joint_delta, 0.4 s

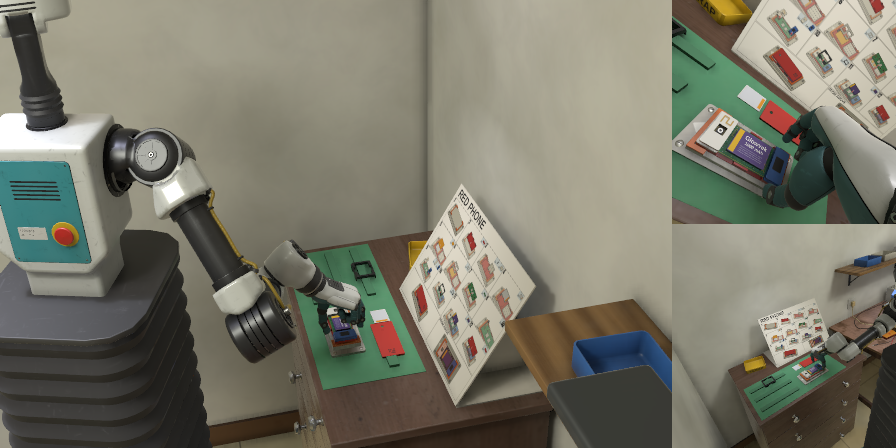R joints -38 33 115 -13 -75 96, 215 -450 50, 1 -2 -100, 33 -94 2, 39, tips 15 10 124, 15 84 126, 6 43 74, -10 40 66, -21 39 59. Torso joints 460. Base. Camera -1275 -688 1196, 85 14 -51, 13 -99 -5

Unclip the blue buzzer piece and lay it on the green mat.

R497504500502501503499t500500500i500500500m500500500r500500499l500500500 B500500500
